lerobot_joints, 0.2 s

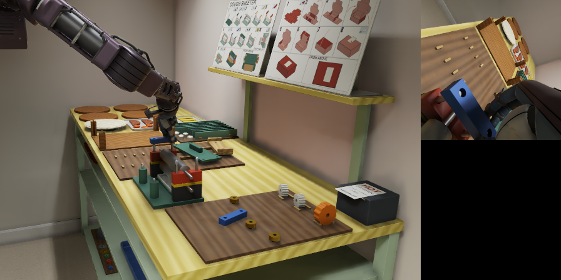R joints 38 44 -62 84 70 -36 -52, 519 -159 144, 31 -11 -94, 30 95 -1, 18, tips 13 22 105, 20 53 106, 5 53 105, -9 36 47, -18 35 43. Torso joints 931. Base. Camera -295 -1166 486, 68 68 -26, 71 -70 3
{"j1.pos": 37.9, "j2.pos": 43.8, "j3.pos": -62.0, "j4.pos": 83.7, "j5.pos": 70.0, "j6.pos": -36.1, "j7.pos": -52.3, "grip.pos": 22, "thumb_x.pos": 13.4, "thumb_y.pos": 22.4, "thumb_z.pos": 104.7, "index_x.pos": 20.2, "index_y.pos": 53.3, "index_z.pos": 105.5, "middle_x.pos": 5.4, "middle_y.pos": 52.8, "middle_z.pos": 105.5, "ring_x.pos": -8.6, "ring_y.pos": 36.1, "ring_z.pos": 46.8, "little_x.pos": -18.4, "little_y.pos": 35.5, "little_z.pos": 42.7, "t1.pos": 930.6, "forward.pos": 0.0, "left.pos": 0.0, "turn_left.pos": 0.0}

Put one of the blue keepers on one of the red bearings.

{"j1.pos": 37.1, "j2.pos": 42.3, "j3.pos": -62.4, "j4.pos": 80.3, "j5.pos": 71.7, "j6.pos": -34.5, "j7.pos": -55.5, "grip.pos": 3, "thumb_x.pos": 15.0, "thumb_y.pos": 34.7, "thumb_z.pos": 101.4, "index_x.pos": 19.2, "index_y.pos": 47.0, "index_z.pos": 103.6, "middle_x.pos": 5.1, "middle_y.pos": 46.8, "middle_z.pos": 103.4, "ring_x.pos": -8.9, "ring_y.pos": 35.5, "ring_z.pos": 47.2, "little_x.pos": -18.1, "little_y.pos": 35.5, "little_z.pos": 42.8, "t1.pos": 930.6, "forward.pos": 0.0, "left.pos": 0.2, "turn_left.pos": 0.0}
